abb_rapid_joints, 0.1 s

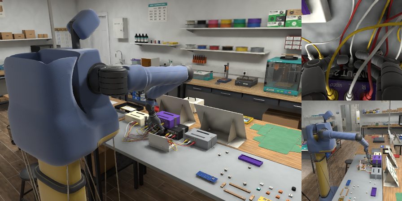R joints 87 12 -121 90 -58 -23 84, 815 14 32, 33 -6 -94, 11 99 -3, 16, tips 0 -20 158, 15 19 159, -15 18 160. Torso joints 903. Base. Camera -710 -1027 890, 77 56 -30, 59 -81 -1
MoveAbsJ [87.3,11.7,-121.2,89.9,-57.9,-22.8,84.2], vmax, fine, tool0;
g_MoveTo 15.8;
Set_thumb [0.0,-20.0,158.3];
Set_index [15.2,18.7,159.4];
Set_middle [-15.2,17.8,159.7];
Set_torso [903.5];
Set_base [0.0,0.0,0.0];

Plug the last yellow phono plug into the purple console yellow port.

MoveAbsJ [87.6,11.8,-120.9,90.3,-58.3,-22.7,84.5], vmax, fine, tool0;
g_MoveTo 18.5;
Set_thumb [0.0,-20.4,158.9];
Set_index [15.2,21.7,161.4];
